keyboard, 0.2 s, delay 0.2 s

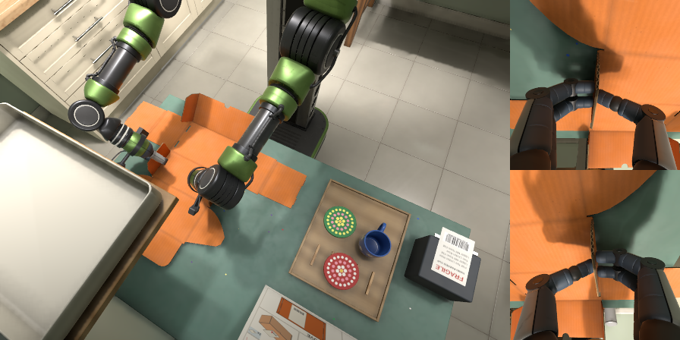R -342 715 358, 11 99 10, -88 5 48, 0, tips 0 -7 128, 12 8 130, -12 8 130. L -149 717 249, 3 99 15, -88 -5 48, 0, tips 0 7 127, 12 -7 130, -12 -7 130. Base. Camera 753, -5 91 40, 100 5 0

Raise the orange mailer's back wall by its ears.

R> d5 r9 w9 k10 j6 L> d5 r9 w10 k10 j6
